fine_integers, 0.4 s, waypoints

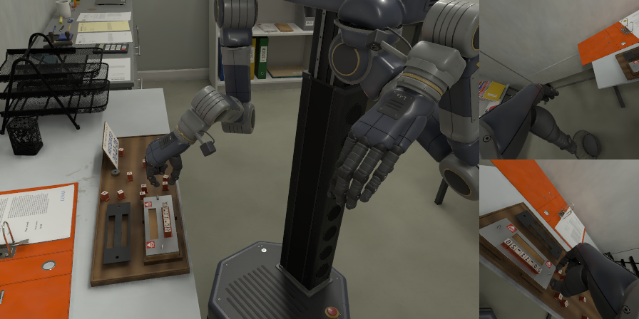R 396 -68 848, -7 -17 -98, 94 -34 0, 10, tips 16 29 125, 15 65 125, 6 43 74, -10 40 66, -21 39 59. L 320 427 1113, 0 0 -100, -100 0 0, 96, tips 15 12 123, 21 -106 124, 4 -106 125, -13 -107 122, -28 -104 102. Base. Camera 781 712 1461, -53 -66 -54, -80 61 4
39620,-6787,84768,24768,17411,-2372,1026,1559,2877,12490,1498,6456,12543,624,4350,7430,-1007,4036,6588,-2105,3928,5930,31972,42662,111307,-22205,22216,22,9600,1502,1200,12308,2111,-10567,12423,399,-10621,12530,-1255,-10690,12154,-2815,-10437,10222,0,0,0

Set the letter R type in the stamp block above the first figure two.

39685,-6711,84748,24761,17423,-2375,946,1556,2850,12488,1502,6482,12515,616,4368,7442,-1016,4049,6548,-2148,3885,5864,32056,42711,111248,-22232,22223,10,9600,1502,1200,12308,2111,-10567,12423,399,-10621,12530,-1255,-10690,12154,-2815,-10437,10222,-2923,-6153,7
